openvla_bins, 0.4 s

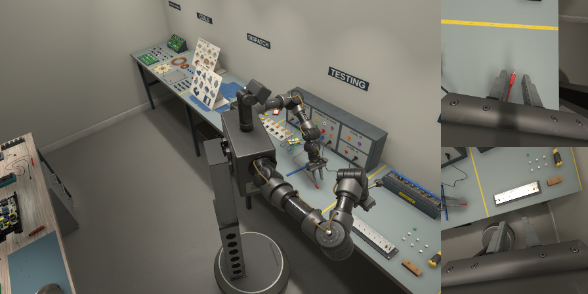R 598 243 1264, 44 46 77, 52 57 -64, 30. L 599 194 1814, 28 93 25, -92 33 -21, 30. Base. Camera 1499, -12 -74 -66

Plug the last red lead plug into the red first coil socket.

128 128 128 128 128 128 69 127 145 152 129 135 135 69 128 128 128
